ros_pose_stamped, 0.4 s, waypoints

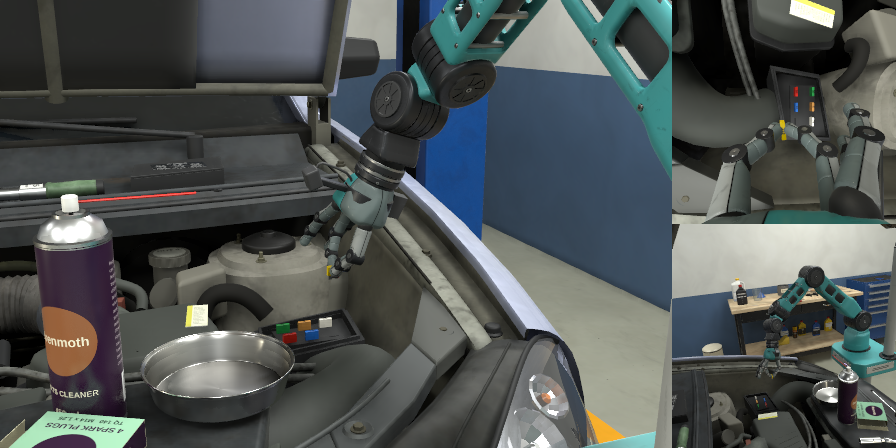R 569 154 939, 20 36 -91, 97 4 23, 0, tips 0 -8 121, 19 65 122, 0 5 122, -19 65 122. Camera -308 451 1240, 91 -31 -26, -32 -95 -1
pose: {position: {x: 0.5689, y: 0.1539, z: 0.9388}, orientation: {x: -0.662, y: -0.719, z: -0.205, w: 0.049}}
gripper: {position: 0.0000}
thumb: {thumb_x: 0.0000, thumb_y: -0.0082, thumb_z: 0.1210}
index: {index_x: 0.0193, index_y: 0.0651, index_z: 0.1217}
middle: {middle_x: 0.0000, middle_y: 0.0048, middle_z: 0.1221}
ring: {ring_x: -0.0193, ring_y: 0.0651, ring_z: 0.1217}

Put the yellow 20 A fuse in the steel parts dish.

pose: {position: {x: 0.4405, y: 0.2053, z: 0.9823}, orientation: {x: -0.553, y: -0.802, z: -0.224, w: -0.020}}
thumb: {thumb_x: 0.0000, thumb_y: 0.0164, thumb_z: 0.1051}
index: {index_x: 0.0193, index_y: 0.0647, index_z: 0.1219}
middle: {middle_x: 0.0000, middle_y: -0.0273, middle_z: 0.0965}
ring: {ring_x: -0.0193, ring_y: 0.0647, ring_z: 0.1219}
